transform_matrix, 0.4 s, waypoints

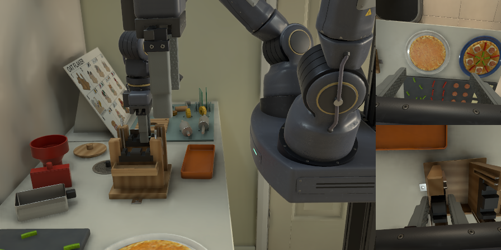R 447 16 954, 0 0 -100, -1 100 0, 32. L 338 451 1180, 0 0 -100, 0 100 0, 110. Base. Camera 288 909 1304, 5 -94 -34, -100 -4 -4
right matrix: -1.000 -0.008 -0.002 0.447 -0.008 1.000 -0.001 0.016 0.003 -0.001 -1.000 0.954; gripper: 0.032
left matrix: -1.000 0.000 -0.001 0.338 0.000 1.000 0.000 0.451 0.001 0.000 -1.000 1.180; gripper: 0.110
base: 0.000 0.000 0.000

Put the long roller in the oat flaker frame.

right matrix: -1.000 -0.008 -0.002 0.436 -0.008 1.000 -0.001 -0.012 0.002 -0.001 -1.000 0.991; gripper: 0.071
left matrix: -1.000 0.000 -0.002 0.338 0.000 1.000 0.002 0.451 0.002 0.002 -1.000 1.180
